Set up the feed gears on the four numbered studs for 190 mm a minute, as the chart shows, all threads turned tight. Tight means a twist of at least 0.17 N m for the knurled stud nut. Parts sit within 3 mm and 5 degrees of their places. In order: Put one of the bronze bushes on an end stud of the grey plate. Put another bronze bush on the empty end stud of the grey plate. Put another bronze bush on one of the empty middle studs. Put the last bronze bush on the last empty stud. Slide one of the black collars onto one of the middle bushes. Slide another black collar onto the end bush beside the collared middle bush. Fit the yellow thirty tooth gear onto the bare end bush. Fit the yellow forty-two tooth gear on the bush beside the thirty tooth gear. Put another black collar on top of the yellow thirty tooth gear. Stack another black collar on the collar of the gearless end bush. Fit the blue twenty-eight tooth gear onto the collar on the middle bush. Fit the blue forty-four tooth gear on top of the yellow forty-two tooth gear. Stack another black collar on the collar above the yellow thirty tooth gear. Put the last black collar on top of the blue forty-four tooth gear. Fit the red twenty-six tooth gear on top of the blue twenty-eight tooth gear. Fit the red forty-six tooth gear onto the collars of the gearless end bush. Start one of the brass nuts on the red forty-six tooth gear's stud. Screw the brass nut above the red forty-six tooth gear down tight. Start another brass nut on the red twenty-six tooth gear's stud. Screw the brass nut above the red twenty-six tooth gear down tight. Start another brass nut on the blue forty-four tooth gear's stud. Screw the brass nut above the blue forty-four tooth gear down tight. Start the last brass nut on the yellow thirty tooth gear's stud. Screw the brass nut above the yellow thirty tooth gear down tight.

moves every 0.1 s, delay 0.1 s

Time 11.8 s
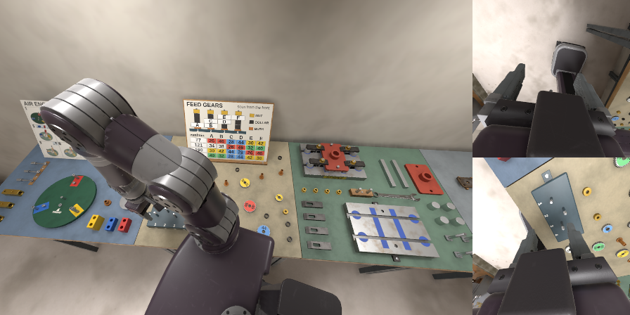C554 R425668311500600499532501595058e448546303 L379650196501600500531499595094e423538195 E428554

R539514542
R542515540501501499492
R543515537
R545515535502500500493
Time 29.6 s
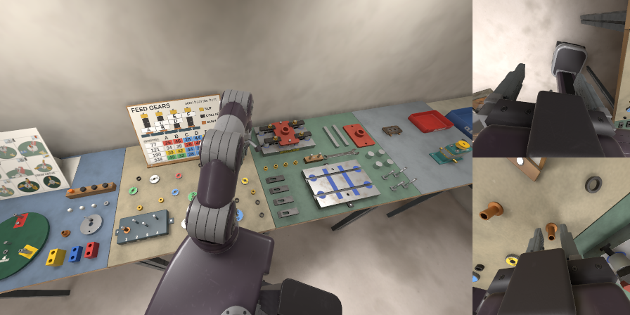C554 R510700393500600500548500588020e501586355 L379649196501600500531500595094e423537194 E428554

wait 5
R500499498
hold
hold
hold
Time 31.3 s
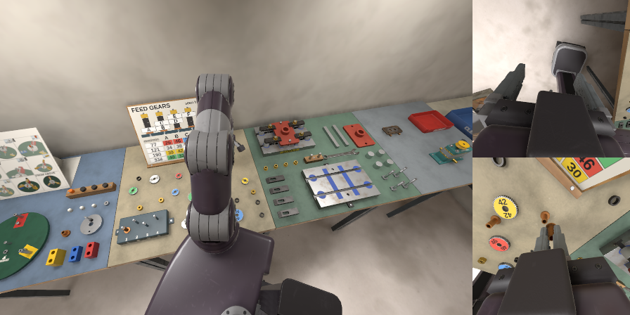C554 R488686381501600500548499588012e489569348 L379649196501600500531500595094e423537195 E428554

R454489467
R454490465
R455492464
R456493463500501501500
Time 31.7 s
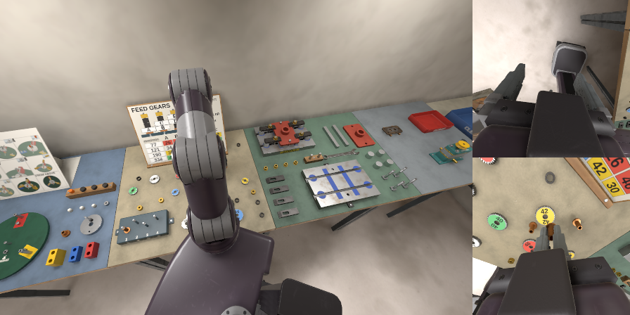C554 R469682369501600500548499588012e476562340 L379649196501600500531500595094e423537195 E428554

R458494462
R459494460
R460495459
R461496458
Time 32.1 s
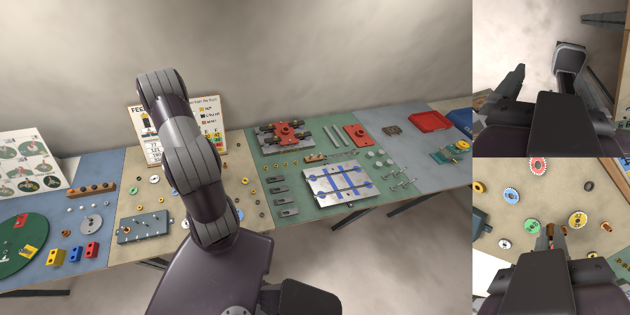C554 R451679353501600501549499587012e463558331 L379649196501600500531500595094e423537195 E428554

R462497456
R463497455
R465498454
R466499453
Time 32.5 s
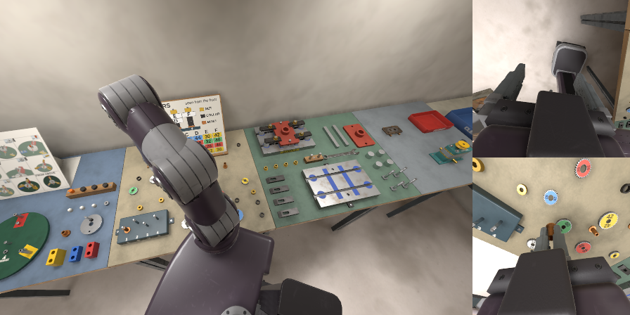C554 R437678338501600501549498587012e452556320 L379649196501600500531500595094e423537195 E428554

R468500452
R470501453
R476503460
R482504469
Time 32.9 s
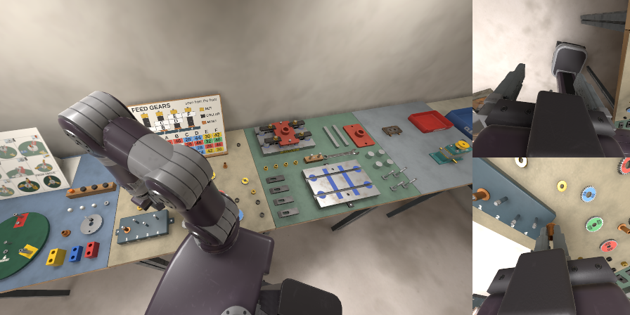C554 R422679317501600501549498587012e443556308 L380649196501600500531500595094e424537195 E428554

R491503483
R497501494
hold
hold
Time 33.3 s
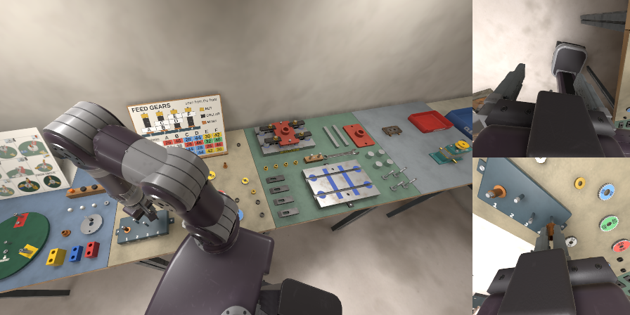C554 R418680311500600501549499587012e439557303 L380649196501600500531500595094e424537195 E428554

hold
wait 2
R501500501
hold
hold
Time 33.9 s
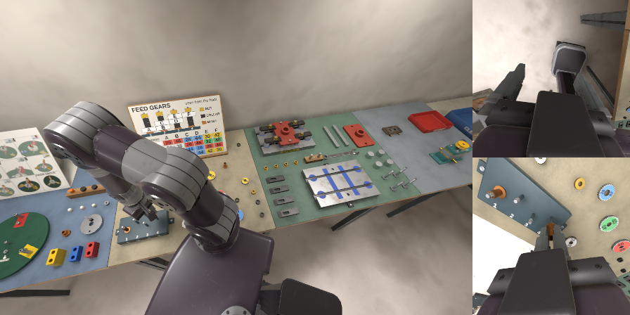C554 R418680311500600500549500587012e439557303 L380649196501600500531500595094e423537195 E428554

hold
R501500500
R501501500
R501504500
R501505500
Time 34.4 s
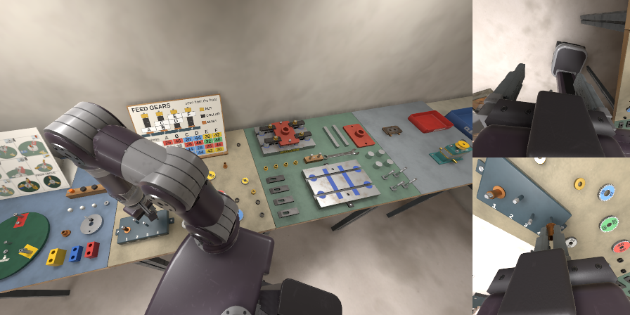C554 R418681312500600500549500587012e439558303 L380649196501600500531500595094e423537195 E428554

R501504500
hold
hold
hold
R501517500
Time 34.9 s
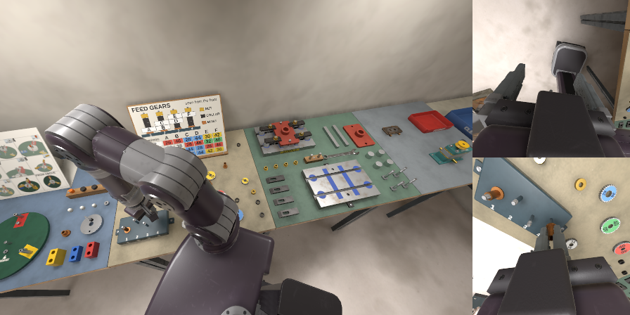C554 R418682312500600500549500587012e438559303 L380649196501600500531500595094e424537195 E428554

R501533500
R500529500
R500513500
R501503500
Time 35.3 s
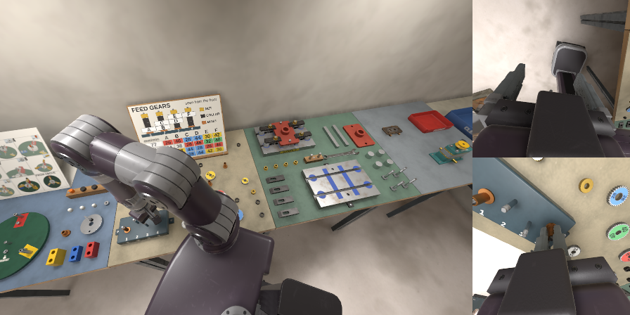C554 R418691312501600500549500587012e432567305 L379649196501600500531500595094e423537195 E428554

hold
hold
hold
R500500500500500500512
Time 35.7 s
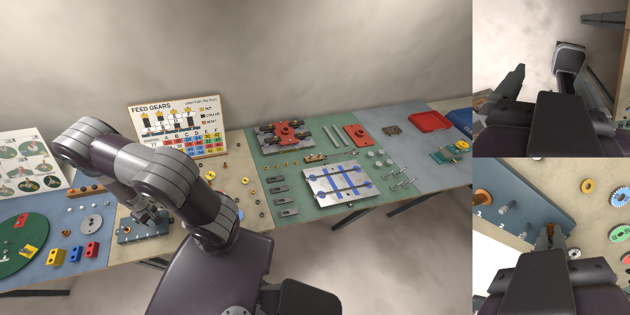C554 R418693312500600500549500587012e432568306 L380649196501600500531500595094e423537195 E428554

hold
hold
hold
R502495500
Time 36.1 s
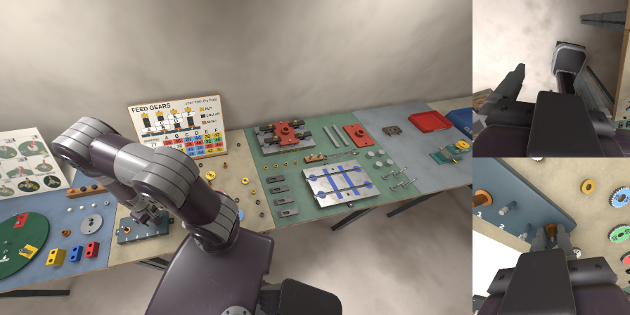C554 R418693312500600500549500587024e432568305 L380649196501600500531500595094e424537195 E428554

R501476500
R504459502
R519469515
R535490529500500500503
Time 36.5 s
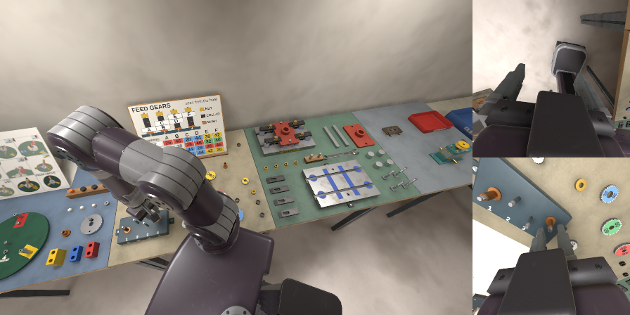C554 R419684312500600501549500587024e437560304 L380649196501600500531500595094e424537195 E428554

R544503538
R545505540
R546506539500499499503
R546506538500499499505
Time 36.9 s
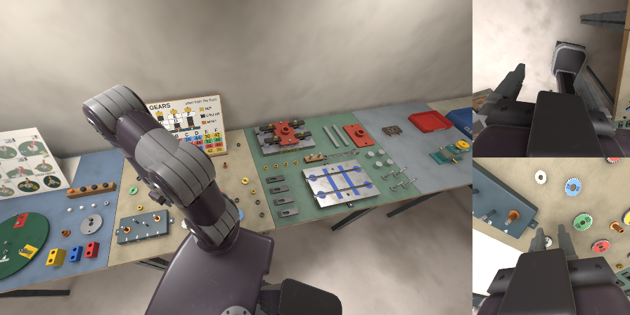C554 R436683327499600500549500587030e447558315 L379649196501600500531499595094e423537195 E428554

R546505538
R546506538
R546507539
R544508538
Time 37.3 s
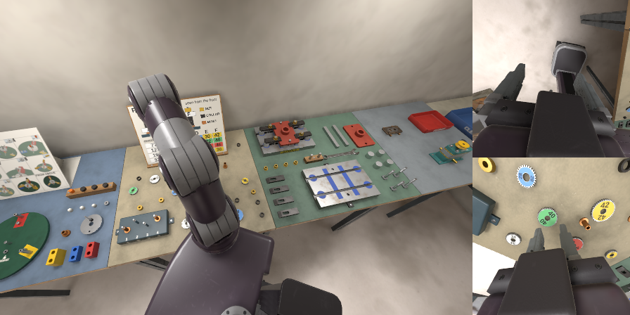C554 R455686343500600499548500588032e459560330 L379649196501600500531499595094e423537195 E428554

R538509532
R529509524
R517505513
R507501504
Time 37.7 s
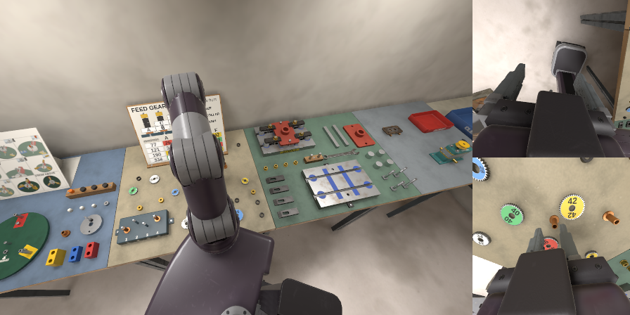C554 R468690354500600499548501588032e471564340 L379649196501600500531500595094e423537194 E428554

hold
hold
hold
hold
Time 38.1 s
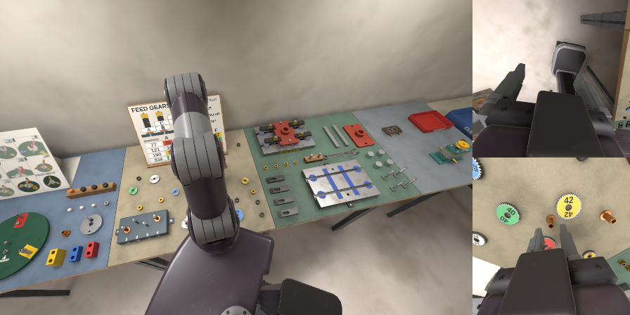C554 R470690355500600500548500588032e473565341 L379649196501600500531500595094e423537195 E428554

R500515500
R500528499e498528509 Le499500500
R500526499e498526507
R501514499e500515502 Le499500500
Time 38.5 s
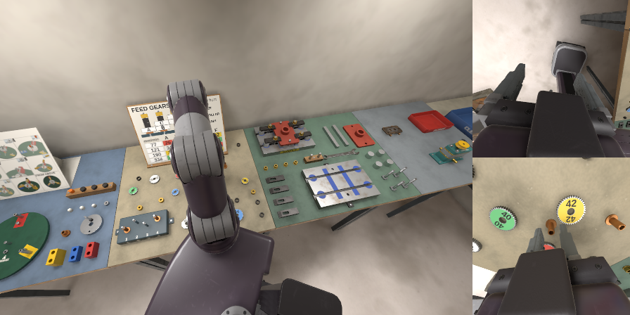C554 R469698355500600499548500588032e472571343 L379649196501600500531500595094e423537195 E428554

R501505499e501507501
R501501499e500502500
Re499501500
R500499500500499500468
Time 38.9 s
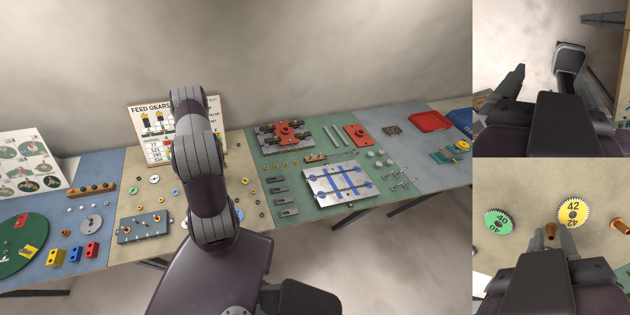C554 R469700355500600500548500588032e472575344 L379649196501600500531500595094e423537195 E428554

R500499500
hold
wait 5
R501499498
hold
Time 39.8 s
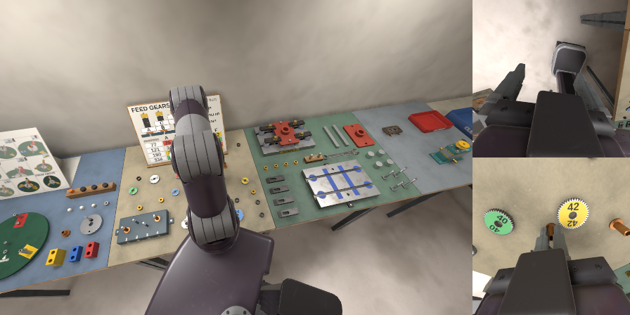C554 R469700355500600500547500588012e472575344 L379649196501600500531500595094e423537195 E428554

hold
hold
R492492492e495494489 Le500499500
R483485484e488487480
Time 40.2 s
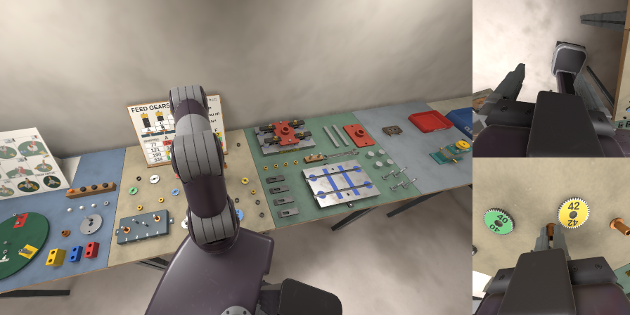C554 R469700355500600500547500588012e472574344 L379649196501600500531500595094e423537194 E428554

R473479475
R466477468
R461476465
R460477464
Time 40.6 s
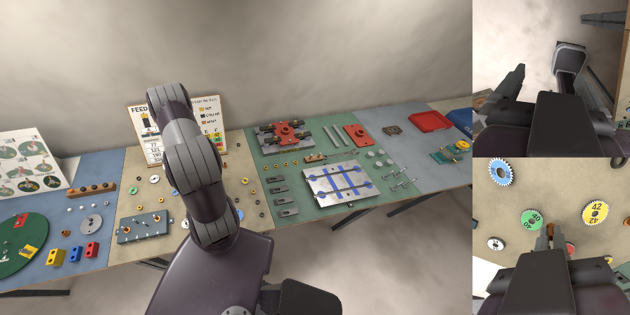C554 R457692344500600500547499588012e464567334 L379649196501600500531500595094e423537195 E428554

R459479464499499501500
R459480463
R459481463
R458481463499499500500
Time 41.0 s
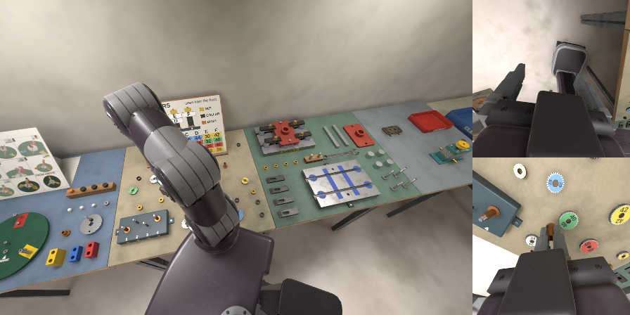C554 R440683330500600500547500588012e452559320 L379649196501600500531500595094e423537195 E428554

R458483462
R458486462499499501500
R458490462499499501500
R459495463
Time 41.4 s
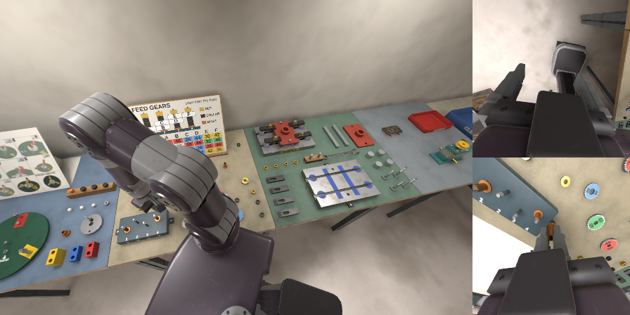C554 R422677315501600501546499589012e445555306 L379649196501600500531500595094e423537195 E428554

R467504471
R479511480499499501500
R490509490
hold
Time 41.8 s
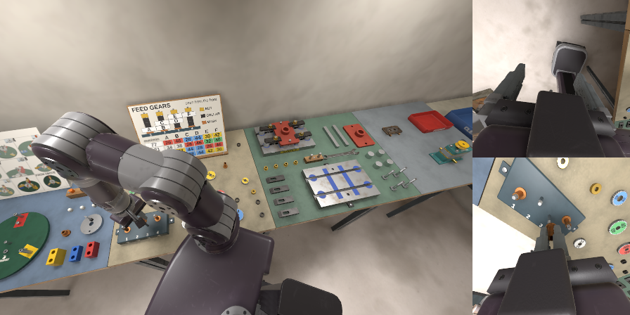C554 R410680305501600500544500590012e437558298 L380649196501600500531500595094e424537195 E428554

hold
R501499500
hold
hold
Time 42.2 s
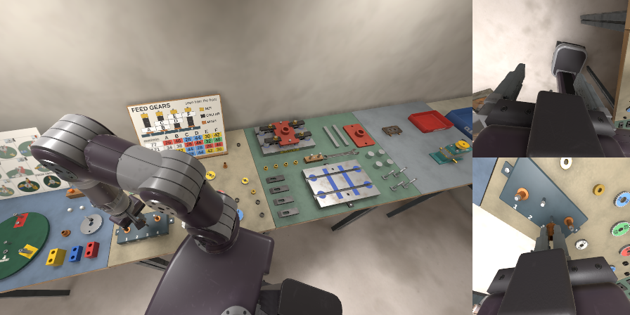C554 R409680304500600500544500590012e436559297 L380649196501600500531500595094e423537195 E428554

R500500501
hold
R501499501
hold
